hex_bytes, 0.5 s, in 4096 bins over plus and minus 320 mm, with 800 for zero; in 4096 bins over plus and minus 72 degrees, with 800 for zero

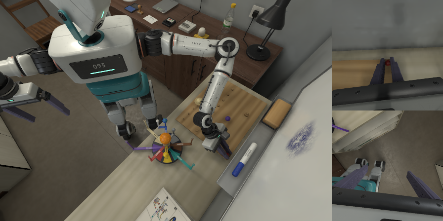R -494 511 262, 0 100 0, -98 0 -19, 128. L 263 755 151, 54 74 -39, -58 0 -81, 18. Base. Camera 785, -4 88 47, 100 5 0

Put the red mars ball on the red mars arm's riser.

80080080080080080000086992459F800800800FFF800800800
